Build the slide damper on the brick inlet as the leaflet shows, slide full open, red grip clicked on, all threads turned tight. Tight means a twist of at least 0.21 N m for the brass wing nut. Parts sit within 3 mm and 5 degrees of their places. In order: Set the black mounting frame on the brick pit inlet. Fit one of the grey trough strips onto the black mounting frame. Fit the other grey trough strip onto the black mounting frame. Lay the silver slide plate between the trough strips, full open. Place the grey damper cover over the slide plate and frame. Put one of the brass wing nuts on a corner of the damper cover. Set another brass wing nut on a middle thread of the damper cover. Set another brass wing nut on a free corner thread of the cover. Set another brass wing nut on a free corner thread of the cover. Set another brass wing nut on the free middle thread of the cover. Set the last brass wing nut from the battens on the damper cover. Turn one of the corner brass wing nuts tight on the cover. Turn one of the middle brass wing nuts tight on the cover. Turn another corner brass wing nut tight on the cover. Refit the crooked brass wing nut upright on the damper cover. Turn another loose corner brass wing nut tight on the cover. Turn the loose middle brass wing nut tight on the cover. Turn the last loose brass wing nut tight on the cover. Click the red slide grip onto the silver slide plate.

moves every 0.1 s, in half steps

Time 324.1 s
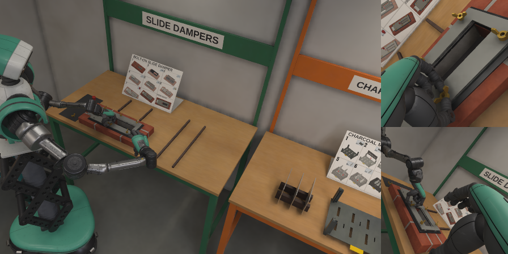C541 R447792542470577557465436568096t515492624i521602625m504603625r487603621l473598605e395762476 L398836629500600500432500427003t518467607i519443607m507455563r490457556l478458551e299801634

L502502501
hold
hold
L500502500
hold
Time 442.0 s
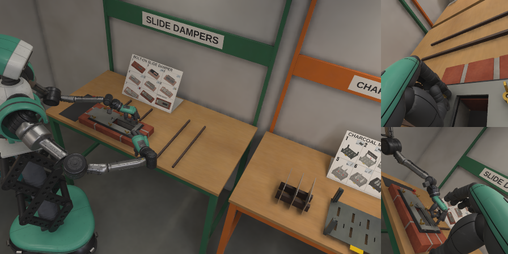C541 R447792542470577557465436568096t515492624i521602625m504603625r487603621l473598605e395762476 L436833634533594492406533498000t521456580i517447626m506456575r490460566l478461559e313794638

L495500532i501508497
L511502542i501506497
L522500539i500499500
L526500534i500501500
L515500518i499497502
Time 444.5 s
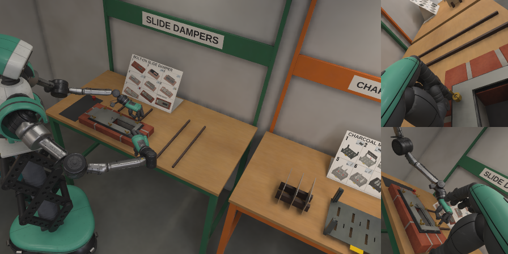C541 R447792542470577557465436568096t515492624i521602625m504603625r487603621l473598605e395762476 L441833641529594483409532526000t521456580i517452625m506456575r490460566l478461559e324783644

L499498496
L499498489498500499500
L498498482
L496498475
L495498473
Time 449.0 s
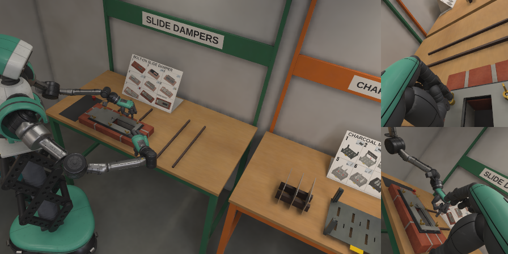C541 R447792542470577557465436568096t515492624i521602625m504603625r487603621l473598605e395762476 L430823635532594489406533505000t521456580i518452625m506456575r490460566l478461559e309790647

L450486517500462500500
L452492522500462500500
L454498529500462500500
L457504534499462502500
L460510537499462502500
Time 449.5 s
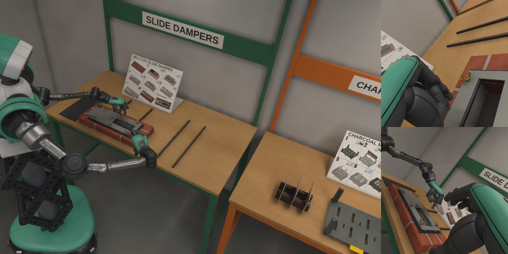C541 R447792542470577557465436568096t515492624i521602625m504603625r487603621l473598605e395762476 L418821643534594500410533472000t521456580i518452625m506456575r490460566l478461559e296798640

L463514540500462500500
L464516543502462501500
L466518543501464503500
L469520542499466502500
L476518534500472500500
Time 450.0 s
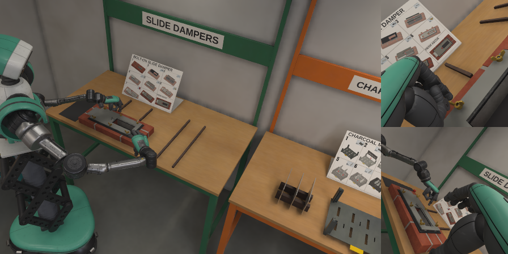C541 R447792542470577557465436568096t515492624i521602625m504603625r487603621l473598605e395762476 L408826654533594511423533445000t521456580i518452625m506456575r490460566l478461559e290803631

L484512522502482501500
L492506510
L499502504500498500500
L500500500500498500500
hold
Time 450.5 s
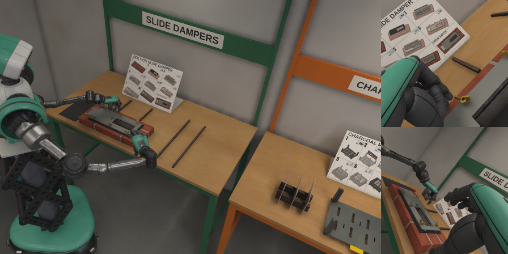C541 R447792542470577557465436568096t515492624i521602625m504603625r487603621l473598605e395762476 L407827656532594513427533440000t521456580i518452625m506456575r490460566l478461559e289803628

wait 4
L501498498
hold
hold
hold
L498500499500506500500
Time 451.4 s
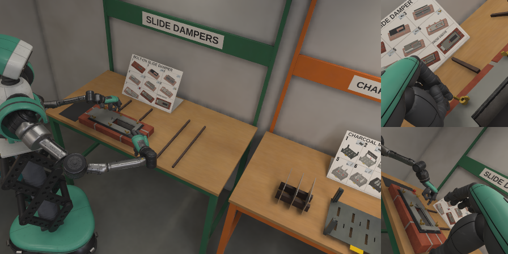C541 R447792542470577557465436568096t515492624i521602625m504603625r487603621l473598605e395762476 L407827656532594514427533441000t521456580i518452625m506456575r490460566l478461559e289804628

L497502497500514500500
L495502496500522500500
L494504494500530500500
L492504493498536499500
L492504493498538499500
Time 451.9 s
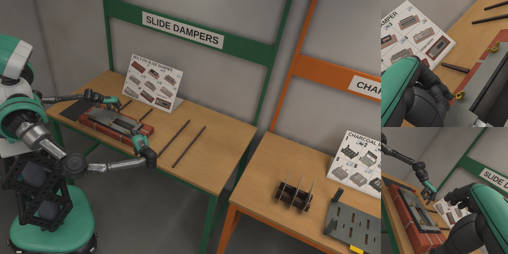C541 R447792542470577557465436568096t515492624i521602625m504603625r487603621l473598605e395762476 L406827654534594506416533458000t521456580i518452625m506456575r490460566l478461559e284800637

L494508494500534500500
L497514497500526500500
L506520506498514499500
L517524519
L524518523
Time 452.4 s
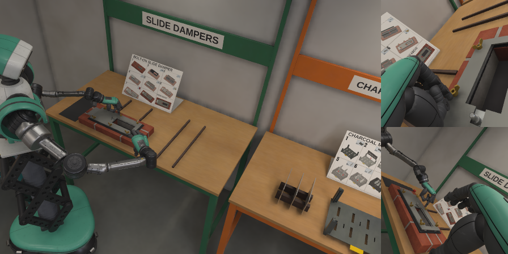C541 R447791542470577557465436568096t515492624i521602625m504603625r487603621l473598605e395762476 L406831654534594500409533475000t521456580i518452625m506456575r490460566l478461559e283795646

L526506524500500500500
L525500508
L520500490i499495502
L509500469i498495502
L498500457i498494502
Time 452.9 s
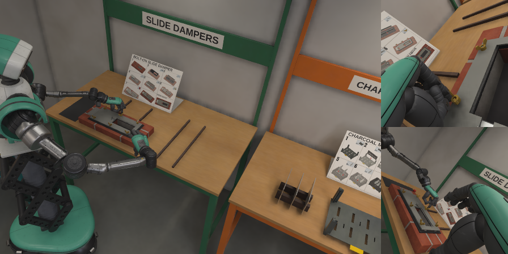C541 R447792542470577557465436568096t515492624i521602625m504603625r487603621l473598605e395762476 L412833656534594500409533475000t521456580i517453624m506456575r490460566l478461559e288795646

L486500455
L478500461
L475500481i500502499
L477500505i500504499
L488500528i500505499
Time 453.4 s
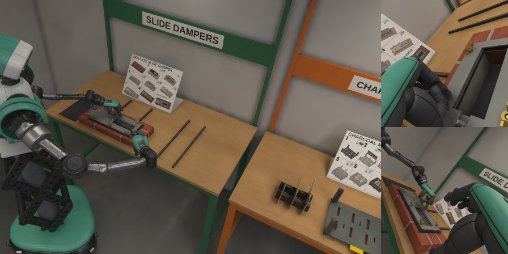C541 R447792542470577557465436568096t515492624i521602625m504603625r487603621l473598605e395762476 L408833650535594500409533475000t521456580i516447626m506456575r490460566l478461559e284797643

L500500542i501505498
L511502553i500505498
L518504551i499500500
L522504522i498494503
L520502496i498492503
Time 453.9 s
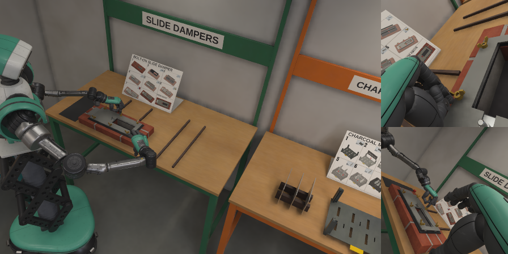C541 R446791542470577557465436568096t515492624i521602625m504603625r487603621l473598605e395762476 L410833658534594499409533475000t521456580i518458622m506456575r490460566l478461559e287795647

L510500470i498494502
L499498455i498494502
L487498453i499495502
L478500461i499499500
L474500483i500503499
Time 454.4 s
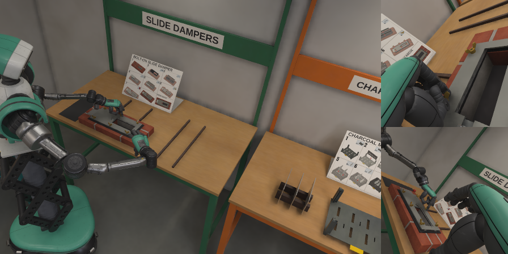C541 R447792542470577557465436568096t515492624i521602625m504603625r487603621l473598605e395762476 L410833650535594500409533475000t521456580i516443627m506456575r490460566l478461559e286797643

L479500505i500505499
L490500528i501506498
L503500541i501507498
L512502551
L518502546i500502499
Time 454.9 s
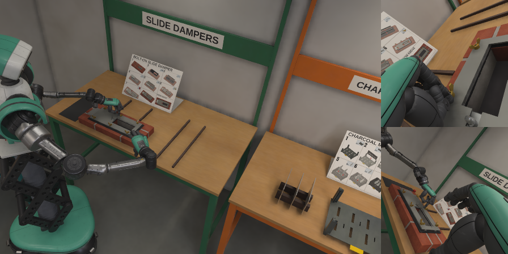C541 R447791541470576557465436568096t515492624i521602625m504603625r487603621l473598605e395762476 L408833654534594499409533475000t521456580i519461621m506456575r490460566l478461559e285795646

L523502520i499498501
L520502496i499497501
L510500470i499495502
L499498455i499495501
L488498449i499496501
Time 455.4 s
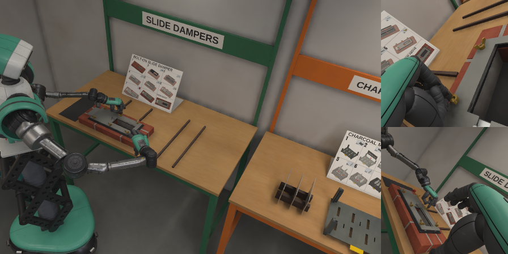C541 R447792543470577557465436568096t515492624i521602625m504603625r487603621l473598605e396762476 L411833655534594501409533474000t521457580i517451625m506456575r490460566l478461559e288796645

L479500450i499499500
L473500474
L475500504i500504499
L490500530i500501499
L502500543
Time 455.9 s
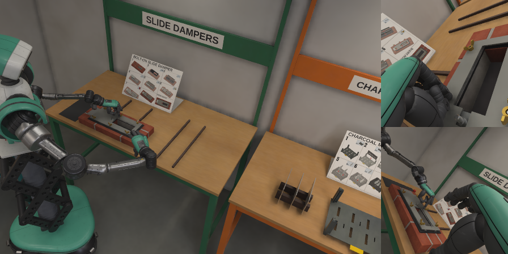C541 R447791541470577557465436568096t515492624i521602625m504603625r487603621l473598605e395762476 L407833651535594500409533475000t521456580i517453624m506456575r490460566l478461559e284797644

L514500545i499500500
L523500538i499494502
L525500515i498493503
L522498493500500500500
L510500470
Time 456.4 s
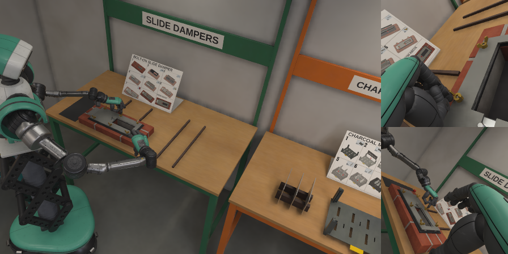C541 R447792542470577557465436568096t515492624i521602625m504603625r487603621l473598605e395762476 L411833657534594500409533475000t521456580i518455624m506456575r490460566l478461559e288795647

L498500457
L487500453i499496501
L476500458
L474500478i500504499
L477500505i501505498
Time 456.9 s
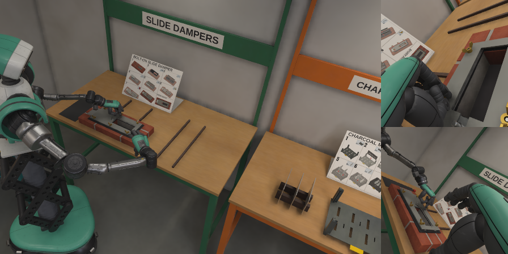C541 R447792542470577557465436568096t515492624i521602625m504603625r487603621l473598605e395762476 L409833649534594500409533475000t521456580i517449625m506456575r490460566l478461559e285797642

L491500531
L504500544i500504499
L514500545i499500500
L519500538i500499500
L512500519i499496502
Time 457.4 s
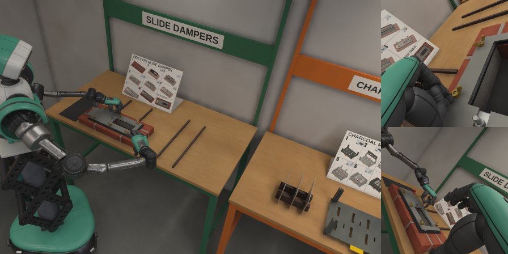C541 R447791542470577557465436568096t515492624i521602625m504603625r487603621l473598605e395762476 L409833657534594499409533475000t521457580i518459622m506456575r490460566l478461559e286795647

L502500501i498493503
L496500492i498491503
Li498492502
hold
Li499494501
L503498499500502500500
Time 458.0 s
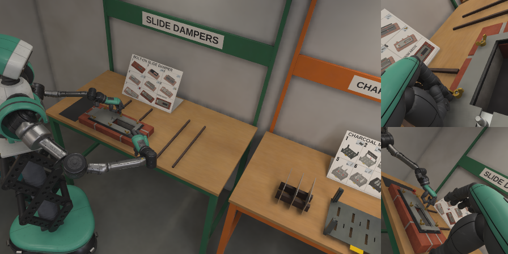C541 R447792542470577557465436568096t515492624i521602625m504603625r487603621l473598605e395762476 L409834657534594500409533475000t521456580i517453624m506456575r490460566l478461559e286795647

L505498498500512500500
L509498499500522500500i498494502
L511498499500526500500i498493502
L513498498500526500500
L511498498498528499500i499495501
